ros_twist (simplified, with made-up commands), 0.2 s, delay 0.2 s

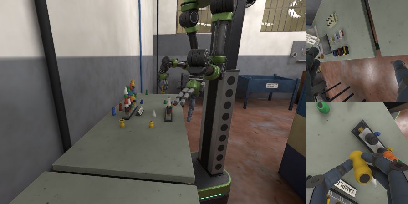R 297 -185 174, -7 10 -99, -53 84 13, 12, tips 0 -14 144, 12 16 146, -12 16 146. L 405 523 242, 52 49 -70, -51 -47 -72, 126, tips 0 75 145, 12 -74 147, -12 -74 147. Base. Camera 658 1074 462, -20 -93 -29, -98 21 0

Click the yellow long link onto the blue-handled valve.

right_twist: {linear: {x: -0.022, y: 0.016, z: -0.049}, angular: {x: 0.01, y: 0.00, z: 0.02}}
right_gripper: {position: 0.000}
right_thumb: {thumb_x: 0.000, thumb_y: 0.000, thumb_z: 0.000}
right_index: {index_x: 0.000, index_y: 0.000, index_z: 0.000}
right_middle: {middle_x: 0.000, middle_y: 0.000, middle_z: 0.000}
left_twist: {linear: {x: 0.000, y: -0.002, z: 0.001}, angular: {x: 0.00, y: 0.00, z: 0.00}}
left_gripper: {position: 0.126}
left_thumb: {thumb_x: 0.000, thumb_y: 0.000, thumb_z: 0.000}
left_index: {index_x: 0.000, index_y: 0.000, index_z: 0.000}
left_middle: {middle_x: 0.000, middle_y: 0.000, middle_z: 0.000}
cmd_vel: {linear: {x: 0.000, y: 0.000}, angular: {z: 0.00}}
